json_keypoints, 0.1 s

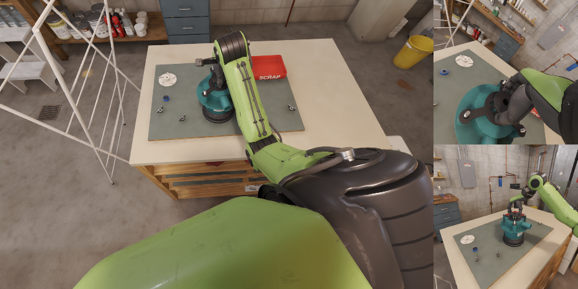R 587 -245 205, 3 -1 -100, 95 -30 4, 49, tips 16 13 124, 24 77 125, 6 77 125, -10 40 59. Base. Head -24 63. Camera 108 -26 695, 41 -18 -89, -40 -92 0
{"arm": {"points": [582.5, -243.6, 325.0, 553.8, -234.2, 203.8, 619.7, -255.2, 206.3], "thumb": [16.1, 12.8, 124.4], "index": [24.1, 76.8, 125.5], "middle": [6.4, 77.2, 125.1], "ring": [-9.9, 40.4, 59.4]}, "base": [0.0, 0.0, 0.000], "head": [-0.414, 1.101]}

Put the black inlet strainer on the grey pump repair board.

{"arm": {"points": [583.0, -242.6, 328.8, 561.1, -235.7, 207.9, 613.2, -252.3, 209.9], "thumb": [17.1, 42.7, 118.3], "index": [22.5, 63.1, 123.3], "middle": [6.2, 62.3, 121.1], "ring": [-9.9, 41.4, 56.4]}, "base": [-0.1, 0.0, 0.000]}
